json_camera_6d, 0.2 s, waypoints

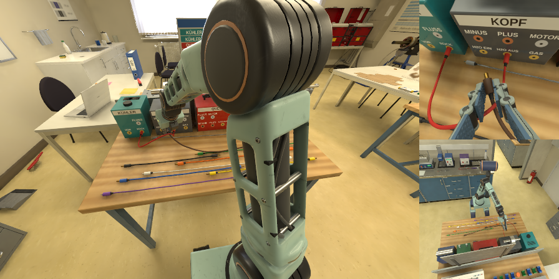R -209 -46 697, -32 30 90, 83 -36 42, 17. Base. Head -9 41. Camera 546, 0 -75 -66
{"arm": {"position": [-0.209, -0.046, 0.697], "rotation": [-0.451, -0.884, 0.128, 0.832, -0.363, 0.420], "gripper": 0.017}, "base": [0.000, 0.000, 0.000], "head": [-0.151, 0.720]}

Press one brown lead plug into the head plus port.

{"arm": {"position": [-0.207, -0.056, 0.703], "rotation": [-0.332, -0.926, 0.177, 0.912, -0.268, 0.311], "gripper": 0.000}, "base": [0.000, 0.000, 0.000], "head": [-0.148, 0.720]}
